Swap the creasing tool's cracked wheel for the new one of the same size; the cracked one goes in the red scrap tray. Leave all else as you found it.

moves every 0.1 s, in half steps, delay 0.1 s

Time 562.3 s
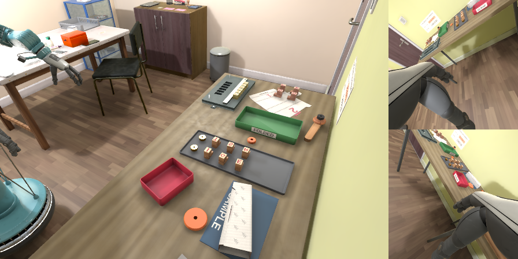C539 R346616376500600500600500493096t515488623i521606624m504606625e281538323 L344624497500600500400500507096t515512623i521394624m504394625e261581543

hold
B501501499
B504504497
B507507495
B511511492
B515515490
B518519487
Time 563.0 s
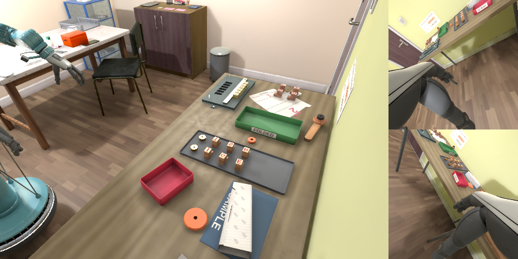C539 R348616376500600500600500491096t515488623i521606624m504606625e282538325 L348624498500600500400500509096t515512623i521394624m504394625e265581545

B521522484
B525526482
B528529480
B531531477
B534534475
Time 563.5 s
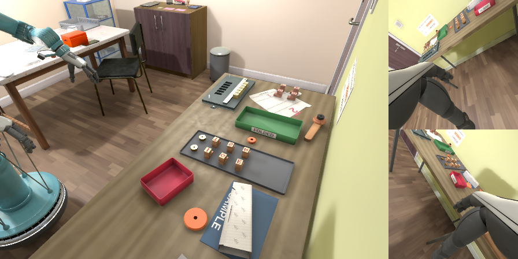C539 R358616380500600500599500485096t515488623i521606624m504606625e289538333 L365624502500600500401500515096t515512623i521394624m504394625e286581554

B537537474
B540539472
B542542470
B544544468
B546545467
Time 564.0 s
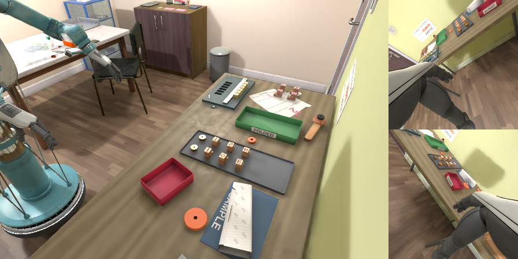C539 R374616384500600500597500475096t515488623i521606624m504606625e300538344 L394624504500600500403500525096t515512623i521394624m504394625e320581564

B548547466
B549549465
B551550464
B552550463
B552551462
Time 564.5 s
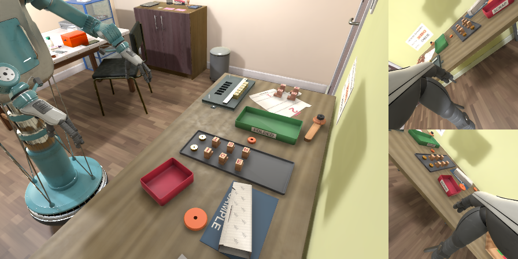C539 R395615387500600500593500462096t515488623i521606624m504606625e317538357 L430624504500600500407500538096t515512623i521394624m504394625e366581573

B552552462
B553552462
B553552463
B553551463
B552551463
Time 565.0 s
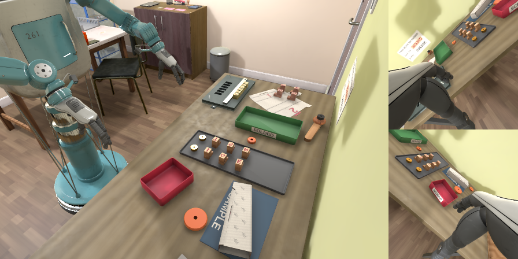C539 R418615387500600500586500450096t515488623i521606624m504606625e336538369 L470624497500600500414500551096t515512623i521394624m504394625e416581575

B551550463
B549549464
B548547466
B547546467
B545544468
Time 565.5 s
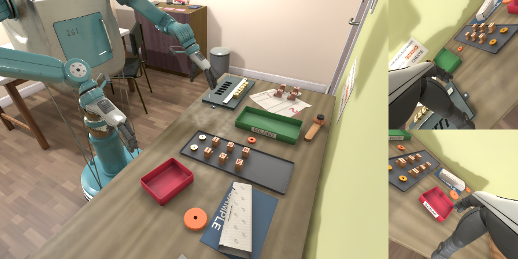C539 R440616384500600500579500438096t515488623i521606624m504606625e357538377 L507624486500600500421500562096t515512623i521394624m504394625e463581570

B542542469
B540540471
B538538473
B535535475
B532532477
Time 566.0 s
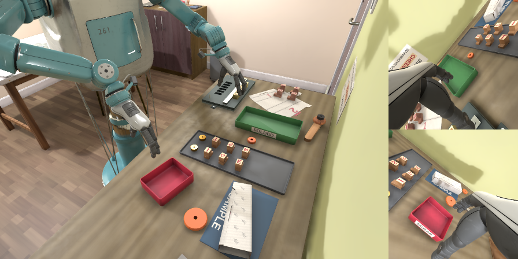C539 R458616379500600500571500429096t515488623i521606624m504606625e374538382 L536624473500600500429500571096t515512623i521394624m504394625e503581561

B528529479
B525526482
B522523484
B519520486
B516516488
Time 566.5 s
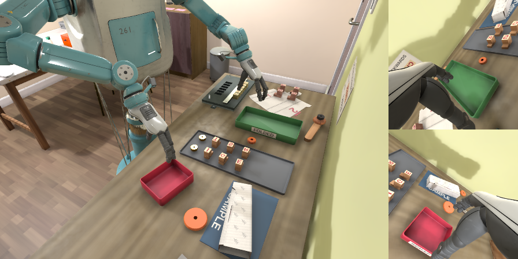C539 R470616374500600500565500424096t515488623i521606624m504606625e386538384 L554624462500600500435500576096t515512623i521394624m504394625e528581553

B512512491
B508508494
B505505497
hold
hold
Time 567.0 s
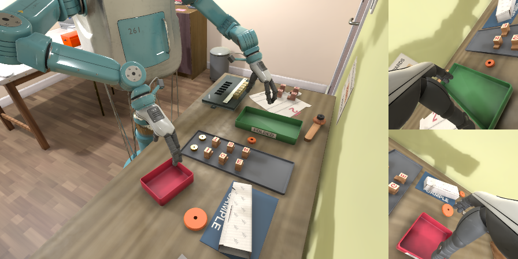C539 R474616372500600500563500422096t515488623i521606624m504606625e391538384 L561624457500600500437500578096t515512623i521394624m504394625e538581549

hold
hold
hold
hold
hold
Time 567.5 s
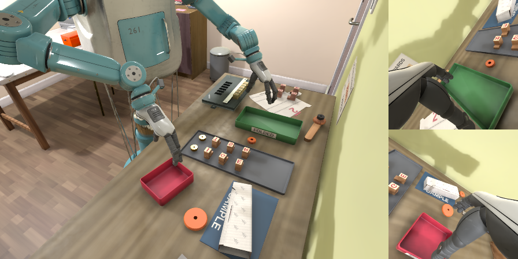C539 R474616372500600500563500422096t515488623i521606624m504606625e391538384 L561624457500600500437500578096t515512623i521394624m504394625e538581549

R500498500e498502499 L500498500e502504501
Re497506497 Le506508500
Re495508496 Le508512500
Re495510494 L500498500e509516498
Re494512494 Le511520499
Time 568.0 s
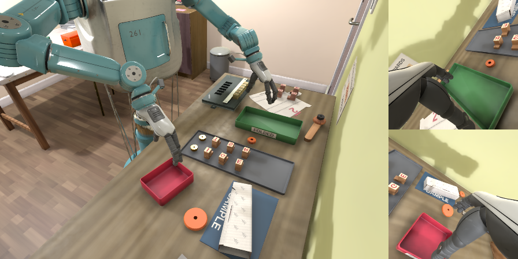C539 R474615372500600500563500422096t515488623i521606624m504606625e391539384 L561624457500600500437500578096t515512623i521394624m504394625e539583549

R500498500e494516494 Le513522498
Re492518493 Le514524496
Re492520491 Le516526496
Re494522492 L500498500e516530494
Re494522492 Le517530493
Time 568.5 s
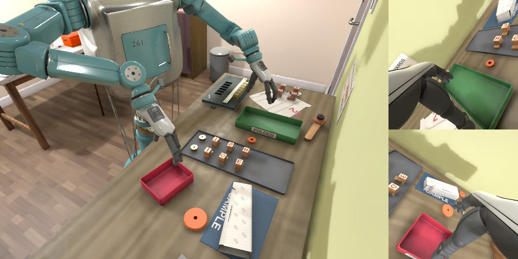C539 R474615372500600500563500422096t515488623i521606624m504606625e389544382 L561624457500600500437500578096t515512623i521394624m504394625e542589548

Re494522492 Le517528493
Re494522492 Le517528493
Re494522492 Le517528493
Re494524492 Le517528491
Re496524493 Le518528489
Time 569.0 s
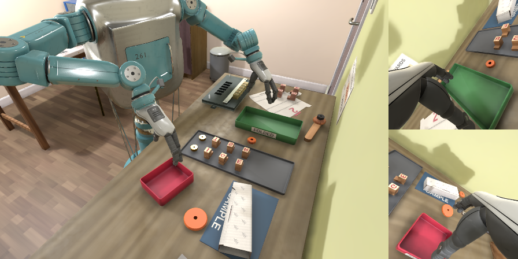C539 R474615372500600500563500422096t515488623i521606624m504606625e387550380 L561623457500600500437500578096t515512623i521394624m504394625e546596547

Re496524493 Le518530489
Re496524493 Le518530489
R500500500e498526493 L500502500e519528487
Re498524491 Le519528487
R499502502e500520494 Le514524488
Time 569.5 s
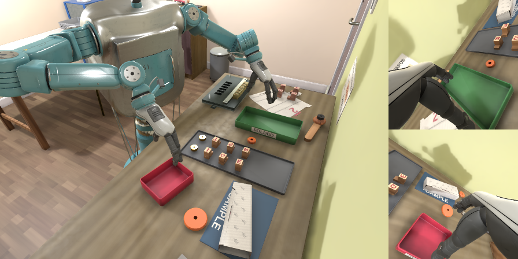C539 R474615372500600500563500422096t515488623i521606624m504606625e386556378 L561624457500600500437500578096t515512623i521394624m504394625e551604544

Re499516496 Le512518489
R500500500
Re501508498 L500502500e506508495
Le503506497
R500504500
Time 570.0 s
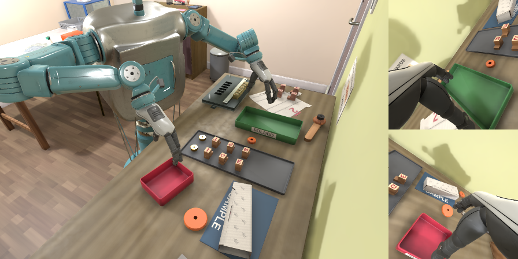C539 R474615372500600500563500422096t515488623i521606624m504606625e386560376 L561624457500600500437500578096t515512623i521394624m504394625e554608542

hold
L500502500
hold
hold
hold
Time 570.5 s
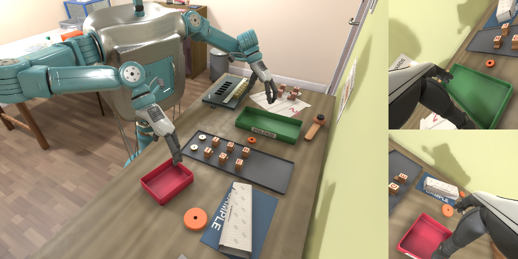C539 R474616372500600500563500422096t515488623i521606624m504606625e386560376 L561624457500600500437500578096t515512623i521394624m504394625e554609541

hold
Li501500500m501500500
Li502500500
Lm502500500
Li502500500
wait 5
Ri501500500m501500500
Ri502500500m502500500
hold
hold
Ri501500500
hold
hold
L522502496501506498500t500498501i500506501m500503500
L548506492502514494500t500492501i500511501m500508500
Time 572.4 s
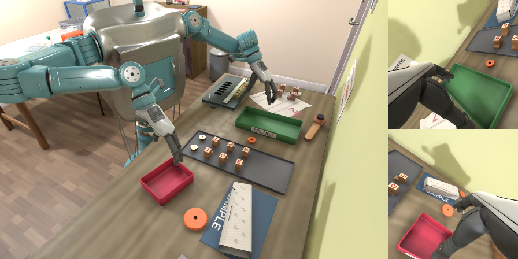C539 R474616372500600500563500422096t515488623i524605624m506606625e386560376 L561624457500600500437500578096t515512623i524395624m506394625e554609541

L575510487503522489500t500488501i500514501m500512500
L591512484504530487500t500487501i500512500m500512500
L595512483505534485500i500511500m500512500
L593512482505536483500t500495499i500511500m500512500
L591512484503536482500t500497498i500511500m500512500
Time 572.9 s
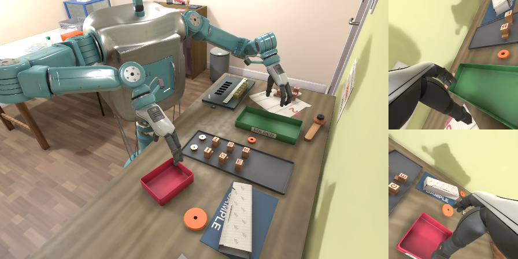C539 R474616372500600500563500422096t515488623i524605624m506606625e386560376 L581626454509600502455502589071t515497626i524413626m506409625e556605541

L588512485503536482500t500493499i500504500m500512500
L588512485505534483500t500490500i500505500m500505500
L590512485505534483500t500489500m500505500
L594514485505536483500t500495500i500505499m500503499
L596514485505534483500t501480497i499512498m500512497
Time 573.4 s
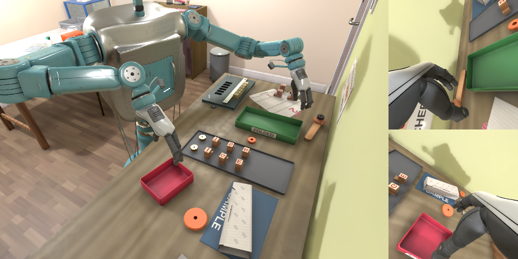C539 R474616372500600500563500422096t515488623i524605624m506606625e386560376 L605629450524597501486502599049t515487625i524423626m506423625e559602533

L584512486502526486500t500498500i499500500m500501500
L564508490503518490500t500489499i500503500m500504500
L535504496502510494500t499506501i501494501m500494502
hold
hold
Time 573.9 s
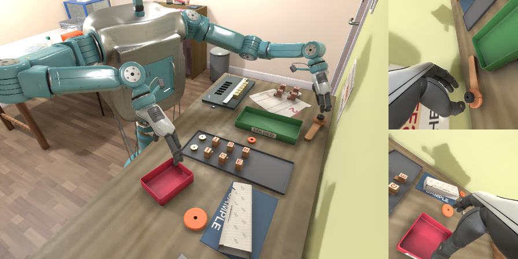C539 R474616372500600500563500422096t515488623i524605624m506606625e386560376 L624632446533594497507500600032t515476624i524429625m506429625e561597518

Lm500499500
hold
L501510498t501496500i500502500m500502500
L504526495t501488498i499506499m500505498
L506540494t501495499i499502499m500502499
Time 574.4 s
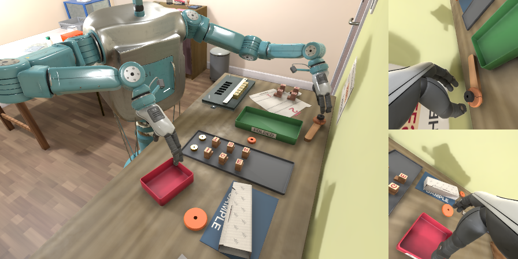C539 R474616372500600500563500422096t515488623i524605624m506606625e386560376 L624633446534594497507500600039t515480624i524426625m506426625e561597518

L504542495t500502500i499500500m500501500
L502536499i500498501m500499501
L500528500
L500520500
hold
